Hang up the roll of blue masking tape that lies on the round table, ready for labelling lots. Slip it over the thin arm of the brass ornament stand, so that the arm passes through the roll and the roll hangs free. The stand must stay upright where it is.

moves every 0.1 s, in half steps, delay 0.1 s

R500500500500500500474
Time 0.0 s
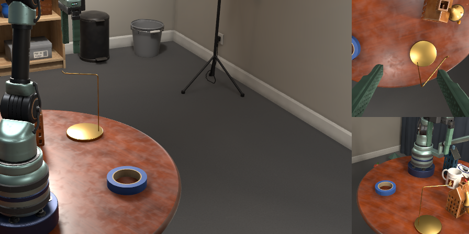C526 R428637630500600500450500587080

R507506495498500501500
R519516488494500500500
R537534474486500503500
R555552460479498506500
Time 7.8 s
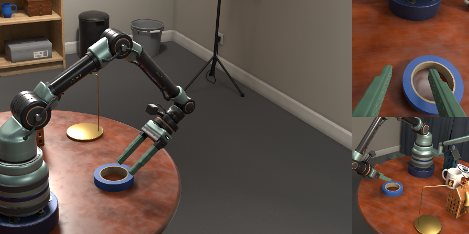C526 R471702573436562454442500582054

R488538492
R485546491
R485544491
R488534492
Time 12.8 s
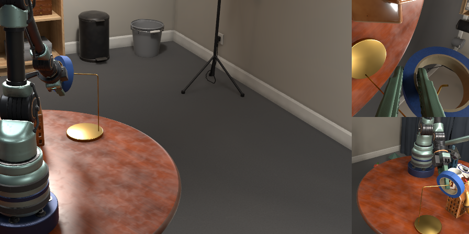C526 R417675642503565576478427564020

R539520510510520513500
R523524508509514511500
R510522504505508507500
R503518501502504504500
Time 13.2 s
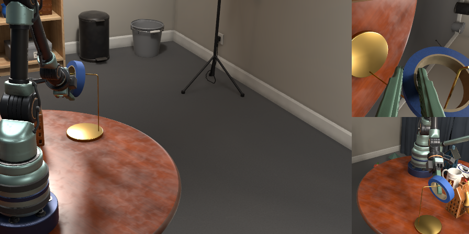C526 R425680644508561579493422562020

R501512502501502502500
hold
R500502500
hold
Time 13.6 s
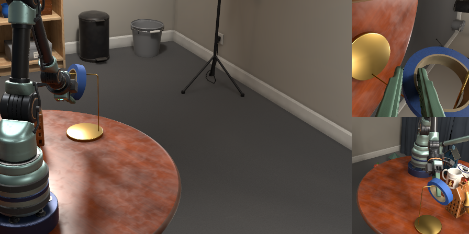C526 R425682645509561579495421561020

hold
R500500500500500500515
hold
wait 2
R498498496498500501500
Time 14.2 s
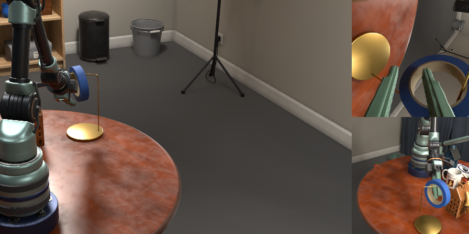C526 R425682645509561579495421561035

R497494488494500500500
R496490480490500502500
R496486476487500501500
R494474466482500503500
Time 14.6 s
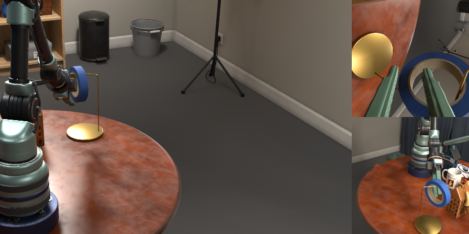C526 R425682643508563577495423563035

R490458450476500504500
R486440439473498502500
R485426437479498502500
R486416450490498502540
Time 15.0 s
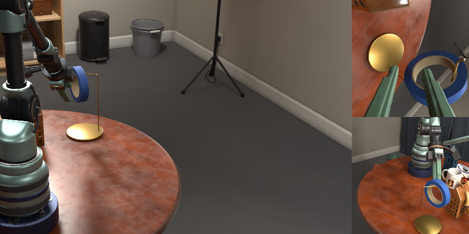C526 R423673633507575566496434575035

R489416468500498500540
R493426483508498499536
R498444494510500498500
R500468500508500499500
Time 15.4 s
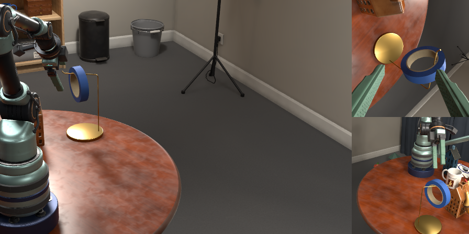C526 R421656625506576565495436576075

R501486502
hold
hold
hold
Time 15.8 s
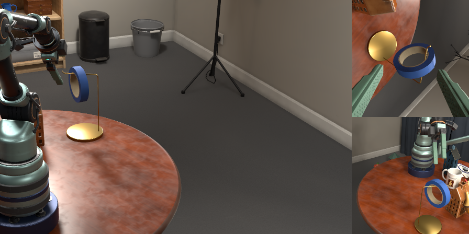C526 R421651625506574567495433574080

hold
hold
hold
hold
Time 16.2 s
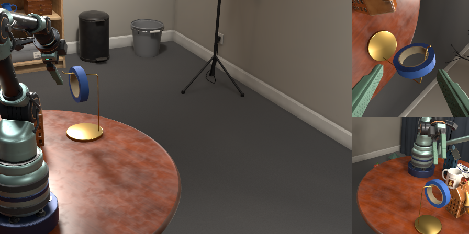C526 R421652625506574567495433574080

hold
hold
hold
hold
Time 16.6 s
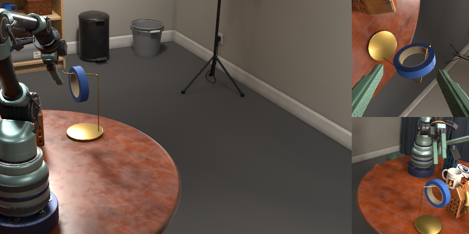C526 R421652625506574567495433574080

done
